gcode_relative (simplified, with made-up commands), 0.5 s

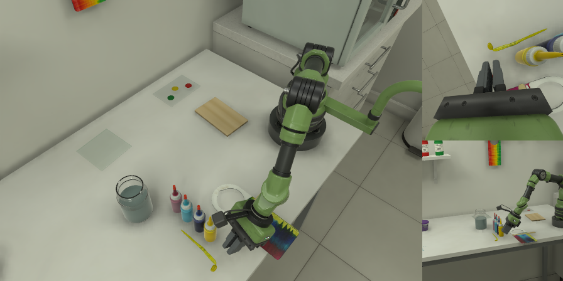R 455 106 57, 54 -14 -83, -25 -97 0, 6. Camera 704 260 775, -48 -43 -76, -67 75 0

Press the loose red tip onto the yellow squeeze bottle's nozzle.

G91 G1 X3.4 Y-32.1 Z70.8 A0.2 B0.0 C0.1 S5.1
